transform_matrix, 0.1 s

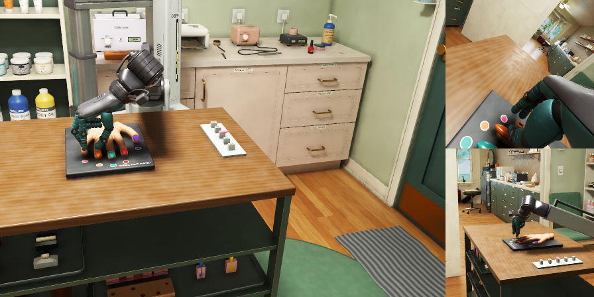R 626 -487 60, -4 -15 -99, -34 -93 15, 18, tips 15 31 122, 23 63 123, 6 65 123, -9 30 74, -18 32 65. Camera 1547 -851 524, -68 59 -44, 63 78 6
matrix: 0.938 -0.343 -0.041 0.626 -0.345 -0.927 -0.148 -0.487 0.013 0.153 -0.988 0.060; gripper: 0.018; thumb: 0.015 0.031 0.122; index: 0.023 0.063 0.123; middle: 0.006 0.065 0.123; ring: -0.009 0.030 0.074; little: -0.018 0.032 0.065

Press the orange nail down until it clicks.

matrix: 0.939 -0.341 -0.042 0.626 -0.343 -0.927 -0.150 -0.488 0.012 0.155 -0.988 0.053; gripper: 0.019; index: 0.023 0.064 0.123; ring: -0.009 0.031 0.077; little: -0.018 0.032 0.067
